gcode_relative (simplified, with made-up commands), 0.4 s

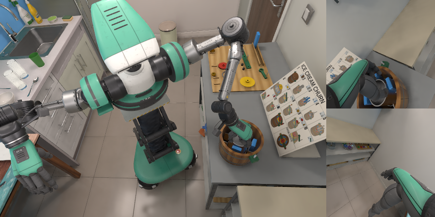R 348 -414 430, 0 0 -100, 100 -1 0, 96, tips 15 -12 123, 21 106 124, 4 106 125, -13 107 122, -28 104 102. L 488 276 187, 1 1 -100, -82 -57 -2, 29, tips 15 -16 124, 15 -77 125, 7 -43 74, -9 -39 65, -22 -39 59. Base. Camera 730 -109 1004, -58 17 -80, 44 89 -13

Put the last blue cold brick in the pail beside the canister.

T2 G91 G1 X0.4 Y0.0 Z14.4 A0.0 B0.0 C0.0 S29.5
